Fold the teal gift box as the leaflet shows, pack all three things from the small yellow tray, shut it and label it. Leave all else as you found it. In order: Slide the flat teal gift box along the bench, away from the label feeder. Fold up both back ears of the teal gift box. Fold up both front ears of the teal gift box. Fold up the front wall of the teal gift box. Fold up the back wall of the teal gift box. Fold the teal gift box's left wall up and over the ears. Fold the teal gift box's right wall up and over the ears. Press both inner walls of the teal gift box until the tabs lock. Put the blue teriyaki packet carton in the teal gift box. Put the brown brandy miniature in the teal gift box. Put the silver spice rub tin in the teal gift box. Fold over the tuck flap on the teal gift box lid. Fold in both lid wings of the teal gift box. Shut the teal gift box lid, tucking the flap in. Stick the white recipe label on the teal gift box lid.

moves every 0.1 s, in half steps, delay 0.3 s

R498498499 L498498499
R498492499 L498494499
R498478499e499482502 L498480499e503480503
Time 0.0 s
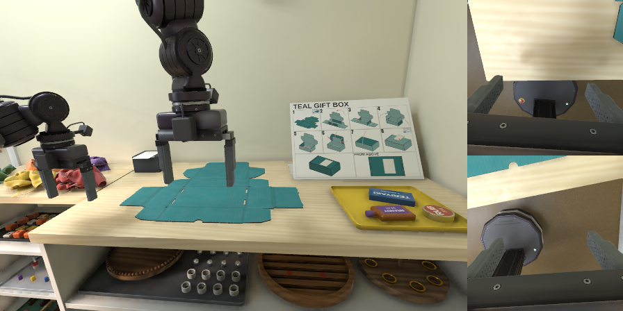C515 R482537345500600500597500477110e503419291 L398554376500600500597500477110e345527307

R498464499e499464504 L498464499e503462503
R497456497e500458506 L497456497e501456504
R497458497e500460506 L497460497e501458502
R498468499e500468506 L498470499e501466504
Le501482504
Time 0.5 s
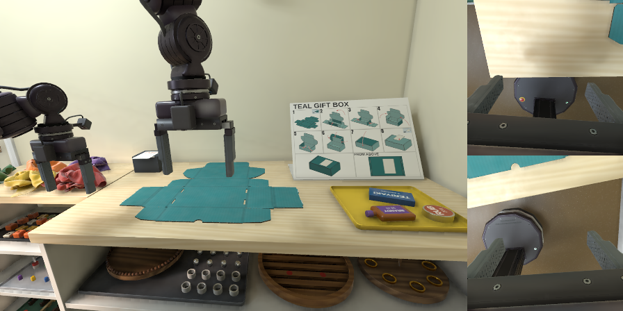C515 R482531345500600500597500477110e503415291 L398549376500600500597500477110e345523307

hold
L498498499
hold
hold
hold
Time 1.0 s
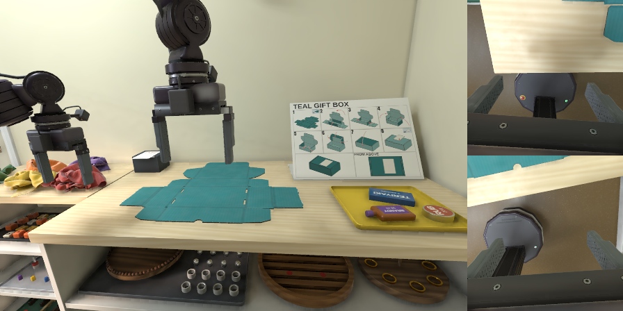C515 R482526345500600500597500477110e503408292 L398544376500600500597500477110e345516307

B501496501
B503488502
B505479504
B508471505
B510463506
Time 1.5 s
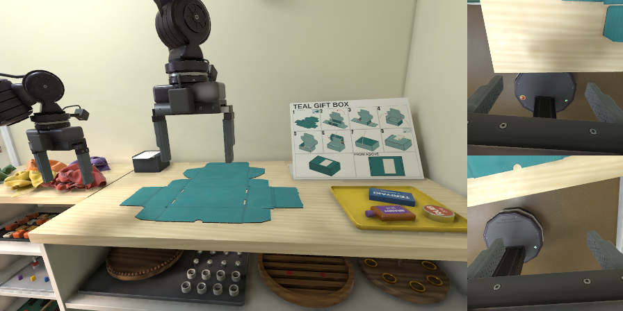C515 R483526346500600500597500477110e506408292 L398544376500600500597500477110e347516307

B511457507
B512452508
B513448509
B514446509
B514445509
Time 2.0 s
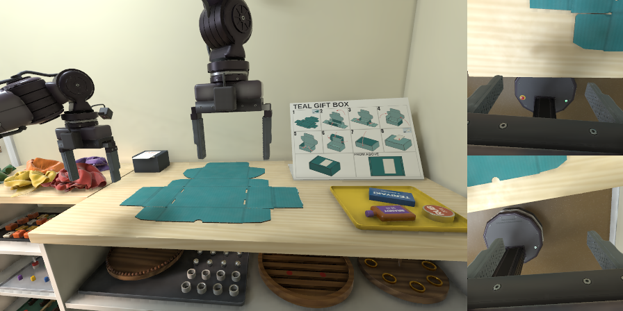C515 R501526349500600500598500479110e521408295 L416544377500600500598500479110e362516307

B515445509
B514446510
B513449509
B512453508
B511458507
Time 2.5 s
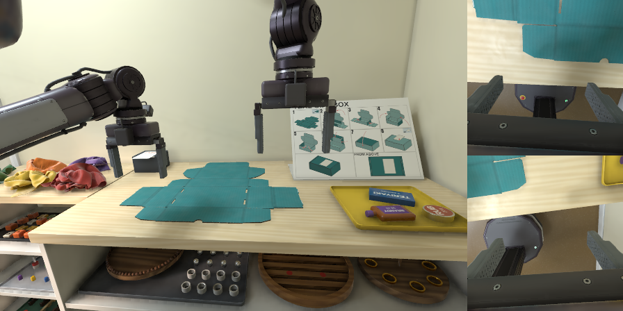C515 R530526353500600500598500483110e551408300 L444544379500600500598500483110e392516307

B509464506
B507472505
B505480504
B503488502
hold
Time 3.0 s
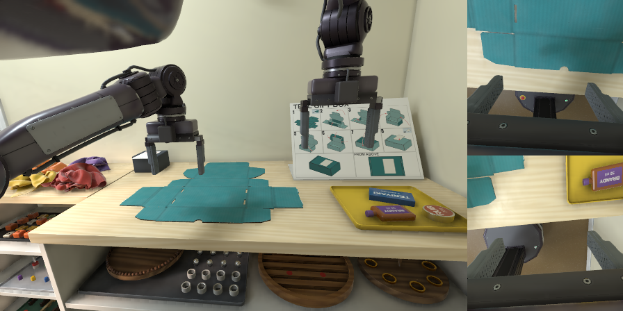C515 R552526358500600500599500486110e576408306 L465544381500600500599500485110e416516308

hold
B500500500
R502498499
R511498501502502499500
R520496505504506499500
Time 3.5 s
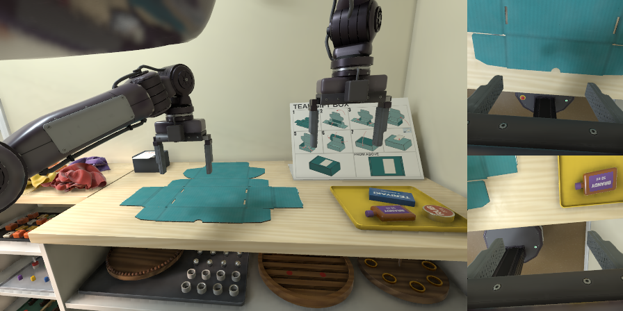C515 R555526359500600500599500486110e581408308 L468544381500600500599500486110e422516308

R529492506506508498500
R537488506508512498500
R546484508510514497500
R557484509512516497500
R567486508512520497500e516508460
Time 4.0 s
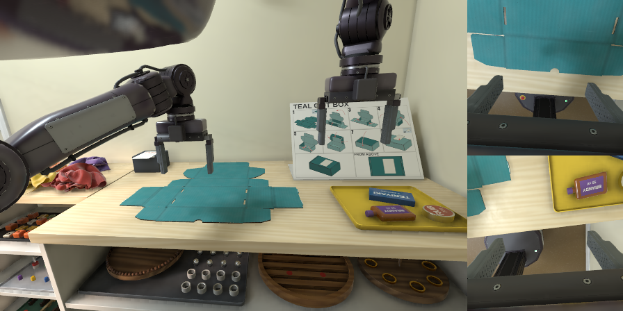C515 R562525361501600504598500480110e584409303 L469544381500600500599500486110e422516308

R572488504514522498500e515512458
R571492501514524498500e520522453
R569496495512524499500
R568504491513524501500
R564512490513524502500e519550451
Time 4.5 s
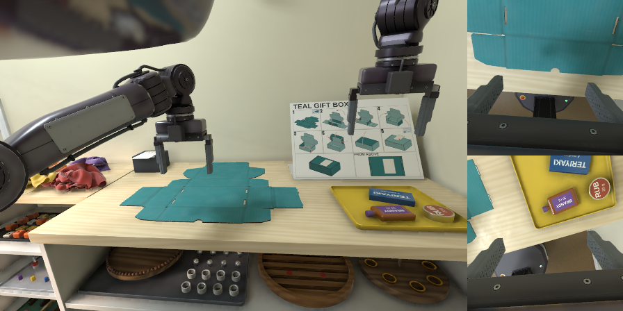C515 R580522363504599515592502461110e589413290 L468544381500600500599500486110e422516308

R553522489512524505500e519562457
R541532490510522505500e517568464
R525542493508518506500e514572469
R508550500507514509500e511580480
R492556509507512509500e508586491
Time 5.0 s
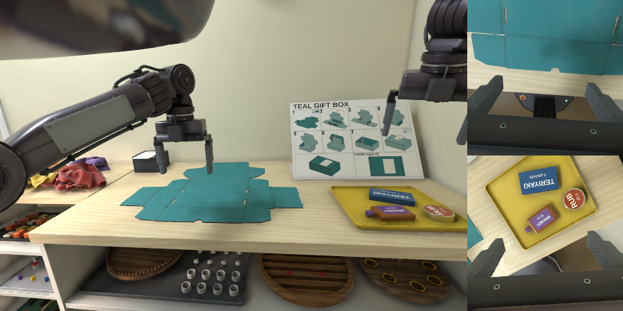C515 R597527361505597525581511442110e594427276 L468544381500600500599500486110e422516308

R474560518505508509500e504590501
R456560529503502510500e499588519
R444558539503496510500e494584531
R432550553504492507500e490578545
R422546555501490504500e485568558
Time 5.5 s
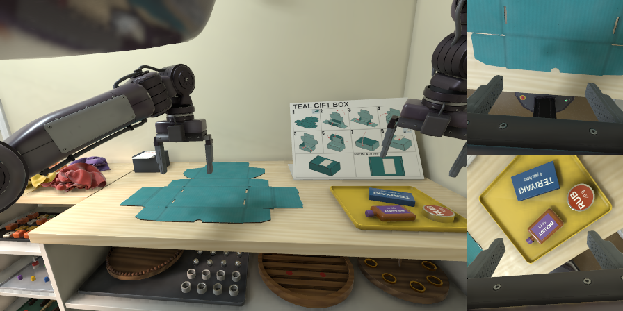C515 R594544365499596529574521436110e596449276 L468544381500600500599500486110e422516308

R418534563502486501500e481558566
R414524564502482499500e479548571
R415516566501478496500e476536576
R417504567502478493500e473524579
R421496566504478491500e471514579
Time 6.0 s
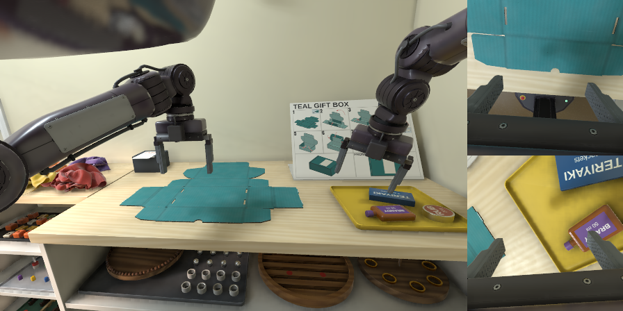C515 R573555382491595530580525446110e592466291 L468544381500600500599500486110e422516308

R428490562505478488500e469506575
R438484559504478486500e470498571
R445478555506478486500e469492567
R452476549506480484500e469488561
R460476543506482484500e470484556
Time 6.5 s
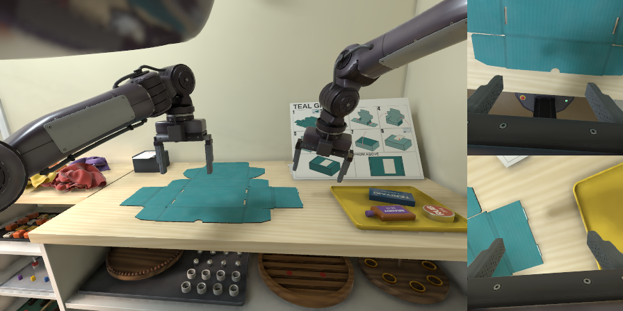C515 R554555399493595531591519463110e586470308 L468544381500600500599500486110e422516308

R467474538504484486500e473484549
R474474534504488486500e475484543
R479478527505490488500e478486533
R483482519504492491500e482488526
R489486513502494493500e485492521
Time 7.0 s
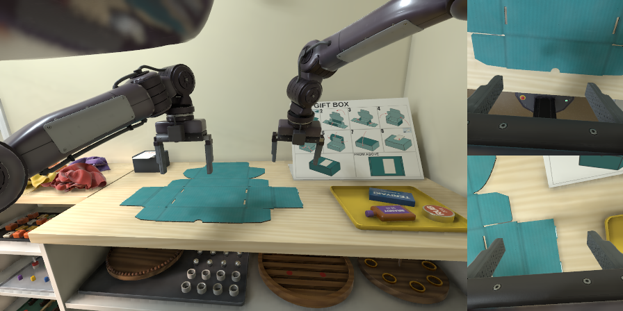C515 R543549413502594535598505482110e577465325 L468544381500600500599500486110e422516308

R493492506e489496513
R497494503501500498500
hold
R497498497
hold
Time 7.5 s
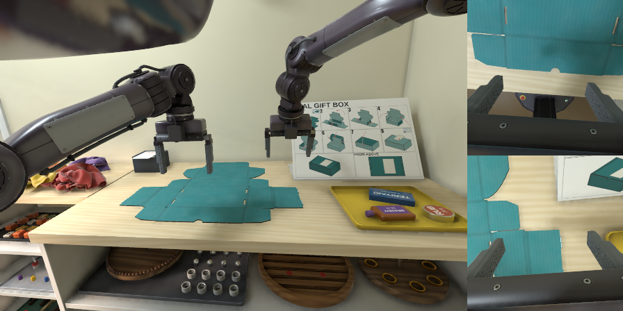C515 R541546417505593537599500486110e575463329 L468544381500600500599500486110e422516308

hold
hold
R497498497
R496496495
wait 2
R498498499
hold
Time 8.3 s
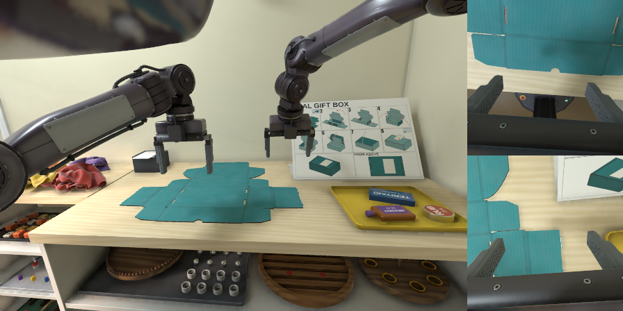C515 R540546417505593537599500486110e575463329 L468544381500600500599500486110e422516308

L498498501
L502496508506500500500
L511492524515502500500
L518486543523504502500
L529480558532506501500
L541474570539508499500e481488557
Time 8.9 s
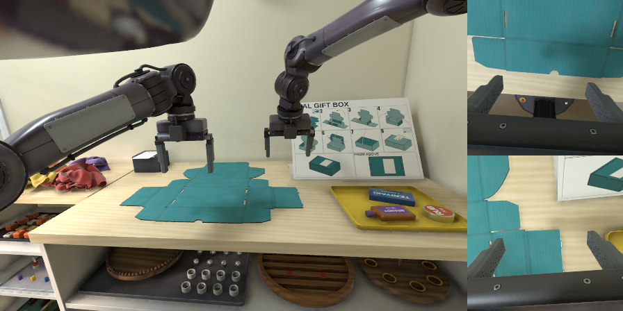C515 R540546417505593537599500486110e575463329 L469543383500600503599501486110e422516309

L547470578543510496500e477482565
L554468578546514493500e467474574
L554472574545516491500e460464580
L548480567538520489500e457454583
L534492561530522489500e453446582
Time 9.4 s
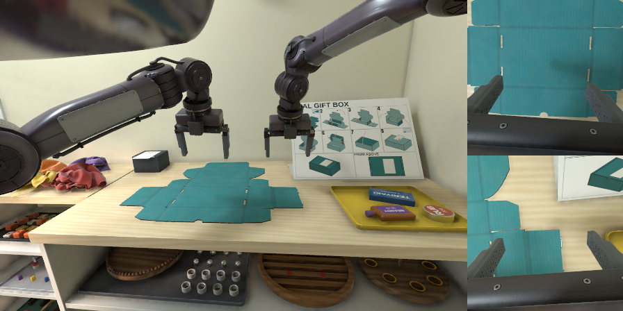C515 R540546417505593537599500486110e575463329 L480537402501593536598507480110e416513322

L513506554522520490500e448438579
L487522549510518491500e446430574
L457532546498514494500e446422565
L427536544491506498500e448418557
L401534541484498501500e451420545
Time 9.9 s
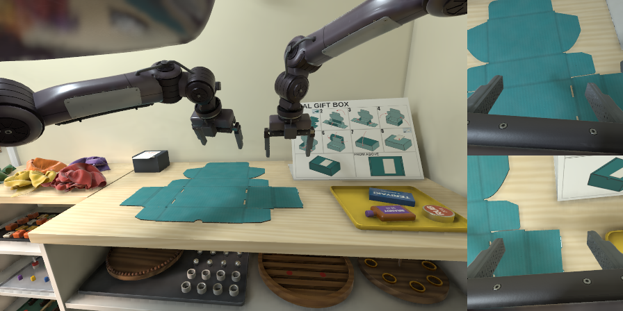C515 R540546417505593537599500486110e575463329 L489537421519577560593506463110e400496348

L381530536480490502500e454422536
L371520529478482504500e458426527
L369512523476478505500e466436518
L380504516478478502500e472446512
L398498508482478501500e477456509
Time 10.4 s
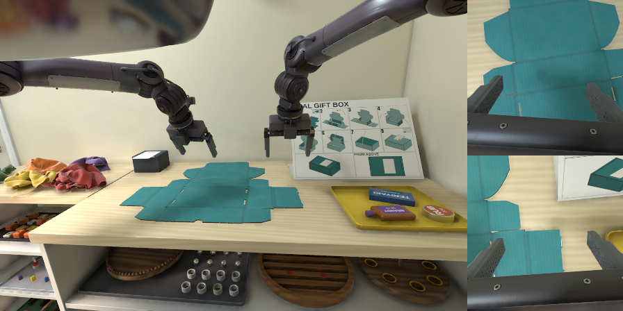C515 R540546417505593537599500486110e575463329 L465545431517584551594502466110e387479358

L420496504486480502500e487468506
L446496501490486503500e495476505
L475496499
L491496498
L499498498500500500500
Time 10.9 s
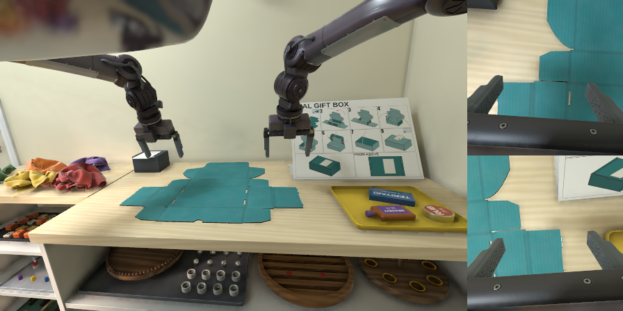C515 R540545417505593537599500486110e575463329 L436546435506593538599500486110e377463361

hold
hold
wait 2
L498498494
L498496494
hold
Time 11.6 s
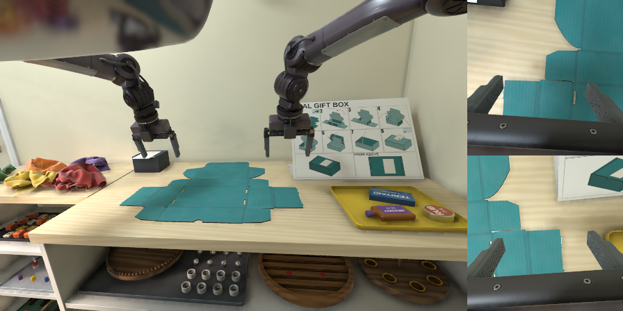C515 R540546417505593537599500486110e575463329 L435546435505593537599500486110e377463361

hold
hold
R495514505500500500460 L496514501500500500460
R489530513500500500460 L495530505500500500460
R484536517500498500460 L494538508500500500460
R486534516 L493536510500500500460
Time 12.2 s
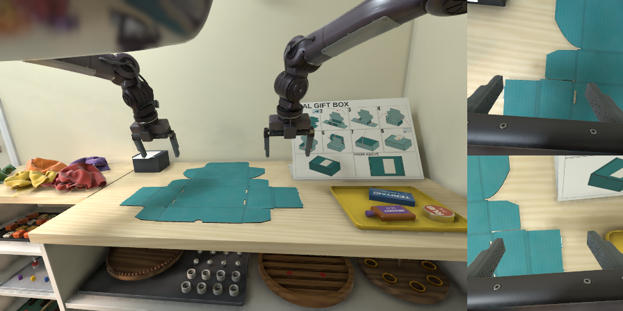C515 R540546417505593537599500486110e574463329 L435546435505593537599500486110e377463361

R487536514502500499460 L494536508500500500460
R487534514502500499460 L493536506502498499460
R487534514500500500460 L493534506502498499460
R488534516501500502460 L493534506500500500460
R488534516502498499460 L494534508500500500465
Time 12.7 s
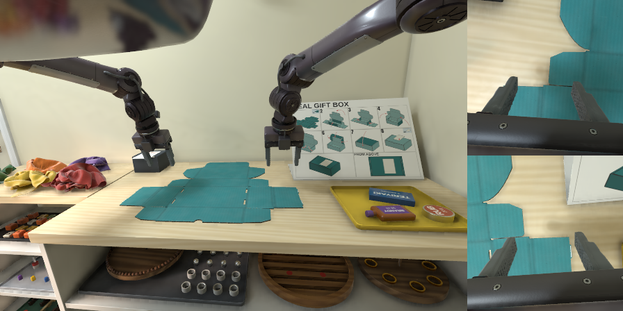C515 R536557422505593537599500487063e567468334 L433557438505593537599500486057e380468361

R488534516502498499473 L494534508
R487534512 L495534505
R491532507 L496534501
R494528502 L499528498
R497524497e474506512 L499524496e524506506
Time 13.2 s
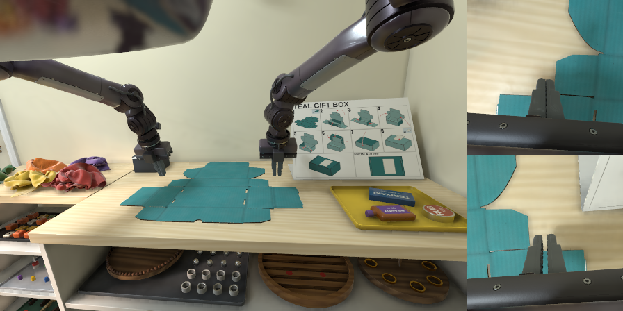C515 R533567427505593537599500488000e559473338 L432567441505593537599500487000e385472361

R499518496e478504510 L501518496e523504506
R501510498 L501510498
hold
R499504496
hold
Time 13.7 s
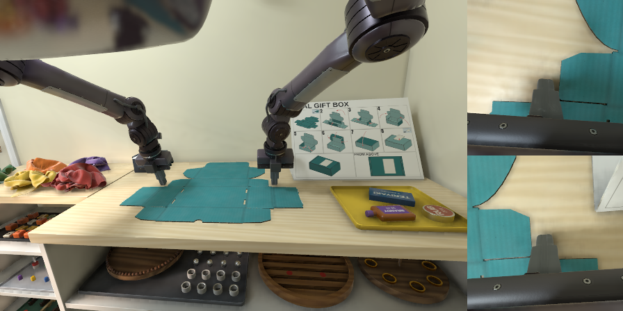C515 R532574428505593538599500487000e555475339 L432574441505593537599500487000e388474361

hold
R499500496 L499502496
R498498494 L501500496
R493496490 L505498488
R487496483498500501500 L509498479
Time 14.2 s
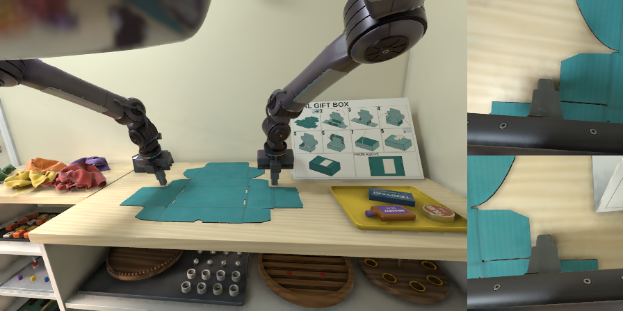C515 R532574428505592538599500487000e555475339 L432574441505593537599500487000e388474361

R486496473496500501500 L508498469496500499500
R488498466492500500500 L504498463490500501500
R490500459486500502500 L501500458486500502500
R491502455482500503500 L497500453482500503500
R493502452480500504500 L496502451480500502500
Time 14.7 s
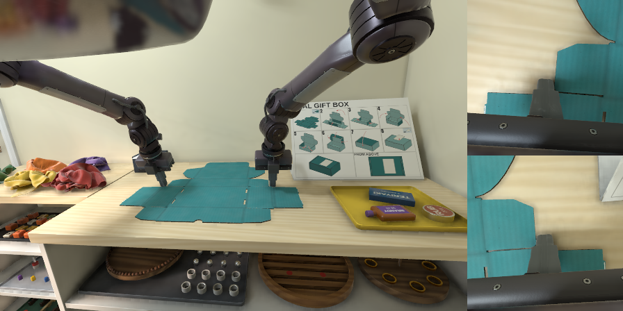C515 R529573423504594535599500487000e557475338 L433574436505594534599500487000e386474360

R492502450478500504500 L495500452480500502500
R492500450478500504500 L494500450480502502500
R492500450480500502500 L494500450478502502500
R492500448480500502500 L496500449478500504500
R493498452480500504500 L495500454482498503500
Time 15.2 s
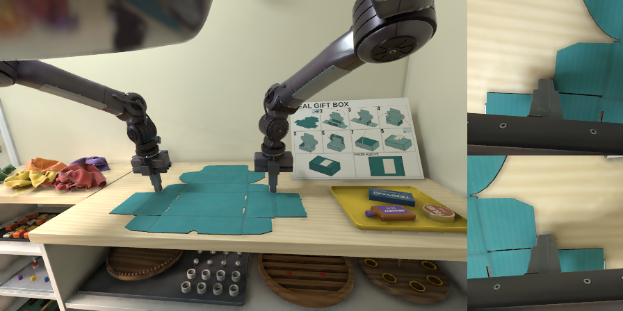C515 R528574411502599517599500487000e557475338 L432574424502599517599500487000e385474360

R496498470 L498498470488500501500
R500498492496500501500 L497498490
R508500512496500501500 L498500513498500499500
R512500526 L496500528498500501500
R504500520 L504500522498500501500
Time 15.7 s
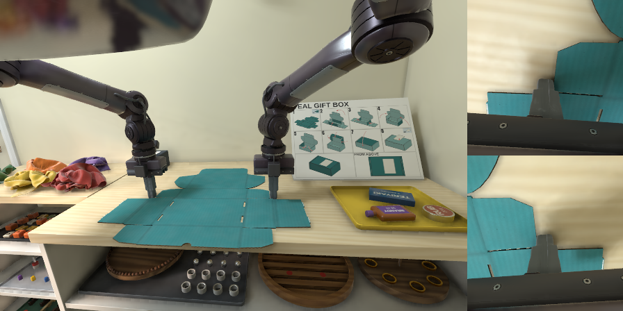C515 R526574402500600504599500487000e557476338 L430574415500600503599500487000e386474360

R493500506 L514500506
R484500501500500500500 L512500497
R483498499
R483494499
R485490498501500504500e494492508
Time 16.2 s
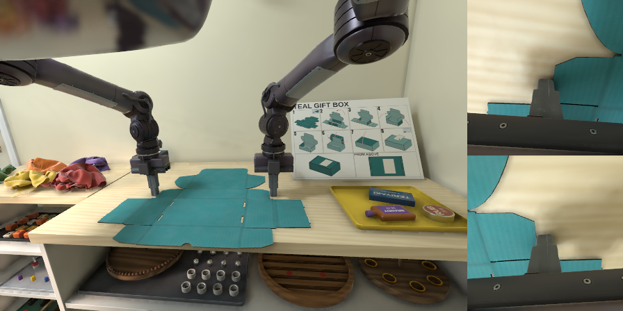C515 R527575406500600502599500487000e551475341 L432575419500600501599500487000e393474362

R483478499502500522500
R480466502505500540500
R473460501507498546500
R465456502508498541500
R451454504504500528500
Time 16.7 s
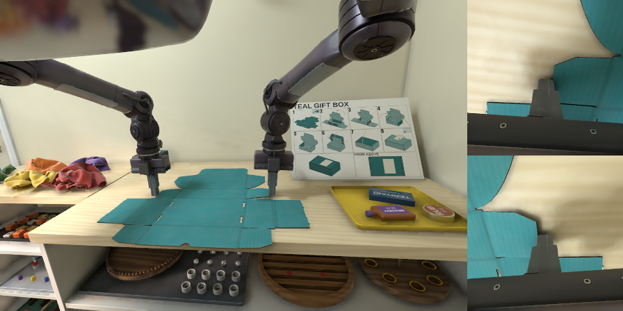C515 R525571406487599503598513486000e557474339 L431575419500600501599501487000e393474362

R435460506502498514500
R423480507
R419506507
R425524507499500496500
R438526507500500492500
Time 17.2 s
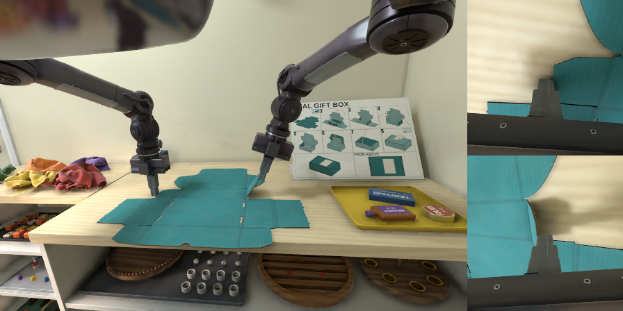C515 R513560408467594506593534488000e560473337 L432575419500600502599501487000e393474362

R453534503500502485500 L501500498
R467538501498500480500
R481538499498500484500
R491532498500500492500
R501520496
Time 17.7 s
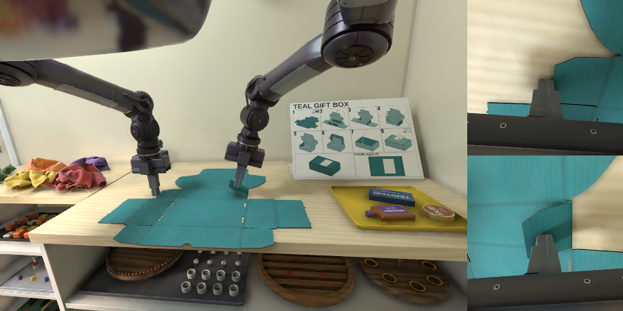C515 R498569410477597505597523488000e544476344 L432575419500600501599500487000e393474362

hold
hold
L510500497
L515500496
L515496496
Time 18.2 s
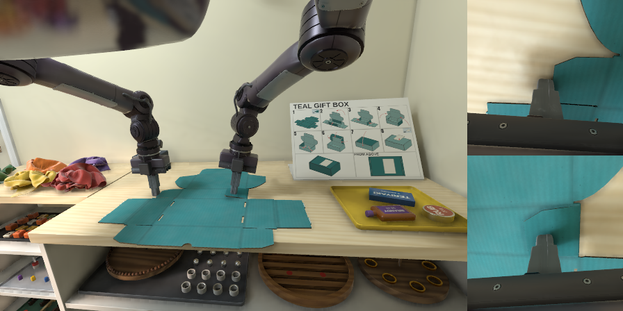C515 R497572410481598504597520488000e539477345 L432575419500600502599500487000e393474362

L515490496498500494500e503492503
L519478495497500476500e472490498
L524464495494500458500
L530454496495500454500
L540450495497502459500
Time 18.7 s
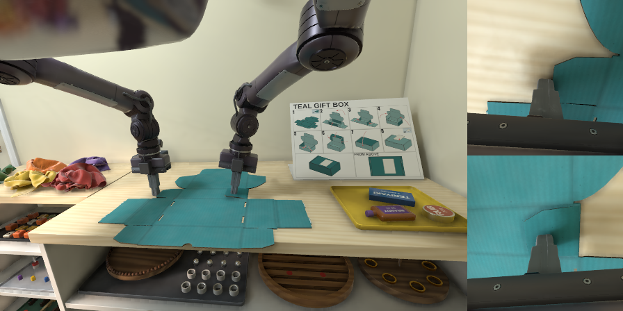C515 R497572410481598504597519488000e539477345 L433573419506600501599494487000e391473362

L558454492497502474500
L574464489499502488500
L588490487
L588522487500500500500
L572530490501500510500
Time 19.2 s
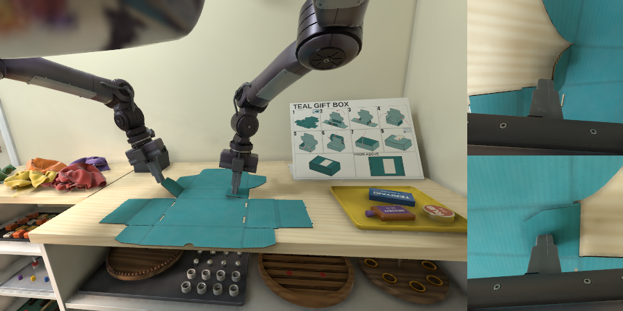C515 R497572410482598504597519488000e539477345 L440561418533594497594467488000e382472359

L557534490503500518500
L540544493503500518500
L522546496502500516500
L508528498503500510500
hold
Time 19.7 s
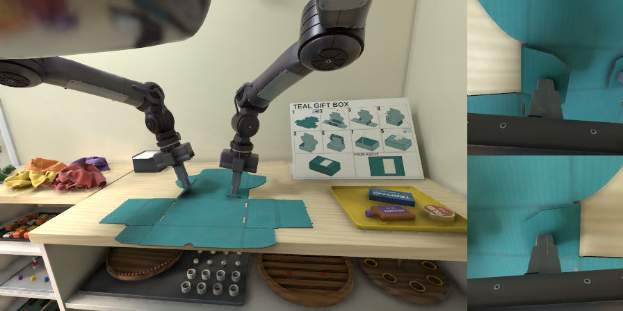C515 R497572410481598504597519488000e539477345 L461569415524597498596476487000e400476363

L499504498
L499504498500500500500
hold
R498510494
R500508494
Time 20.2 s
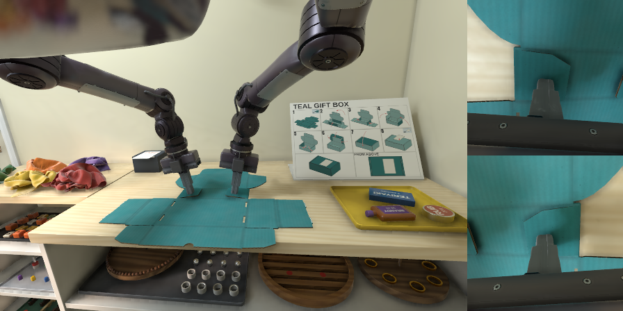C515 R497572410481598505597519488000e539477345 L462572415519598499597481487000e404476363

hold
R505500495501500502500 L498500499499500498500
R519474493501500512500 L484474501498500486500
R535446486502500520500e579486478 L465444500498500478500
R554444464 L438442480e403480488
